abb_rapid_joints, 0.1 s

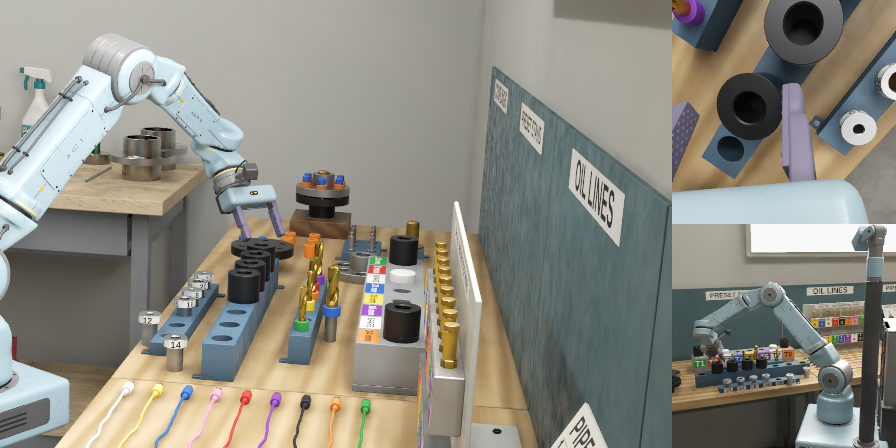R joints 15 37 21 88 -74 91 -80, 590 -124 130, -14 -56 -82, -97 24 0, 66. Torso joints 472. Base. Camera -975 -1392 563, 81 56 -20, 58 -82 6
MoveAbsJ [15.1,36.6,21.0,88.2,-74.3,90.9,-79.8], vmax, fine, tool0;
g_MoveTo 65.7;
Set_torso [471.5];
Set_base [0.0,0.0,0.0];

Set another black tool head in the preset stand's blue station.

MoveAbsJ [15.1,37.0,21.0,88.2,-74.4,90.6,-79.4], vmax, fine, tool0;
g_MoveTo 62.7;
Set_base [0.1,0.0,0.0];
